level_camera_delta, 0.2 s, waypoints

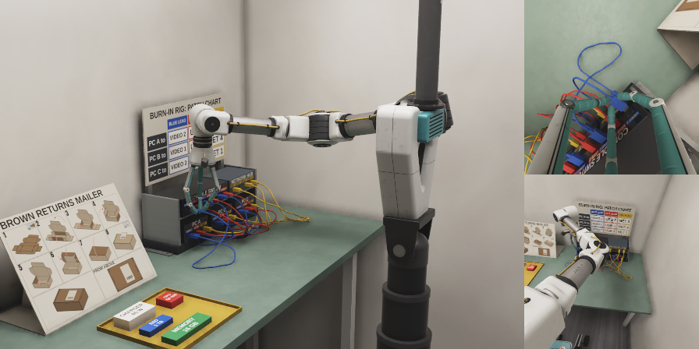R -195 634 2049, -5 100 1, -94 -6 34, 13, tips 0 -9 199, 18 8 202, -9 5 201. Base. Camera 781, 0 25 97, 100 0 0

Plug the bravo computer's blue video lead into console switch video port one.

R499499500498508505488t500507498i474491491m526495490 B500500500
